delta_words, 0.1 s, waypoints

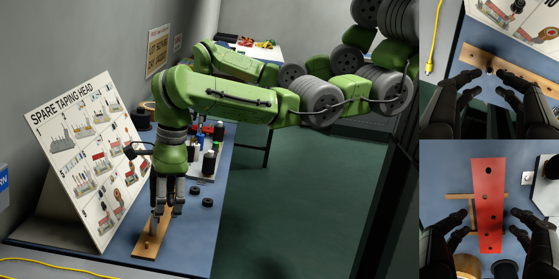R 17 485 1452, 1 100 0, -12 0 -99, 77, tips 18 -46 147, 18 47 147, -18 46 147, -18 -46 147. L -37 448 764, 0 100 0, -27 0 96, 24, tips 18 20 147, 18 -21 146, -18 -21 146, -18 21 146. Base. Camera 525, 5 35 93, 99 -13 0

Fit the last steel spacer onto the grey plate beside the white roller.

R near 1 tipaway 0 close 1t500500500i500500500m500500500r500500500 L down 15 tipaway 0 close 10t500494500i500506500m500505500r500494500 B500500500
